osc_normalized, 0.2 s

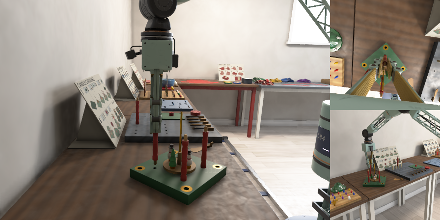R 916 330 174, 0 0 -100, 2 -100 0, 17. Camera 917 1035 381, -4 -97 -22, -100 3 3

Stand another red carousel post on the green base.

[-0.002, 0.002, -0.009, 0.008, -0.001, 0.000, 0.90]
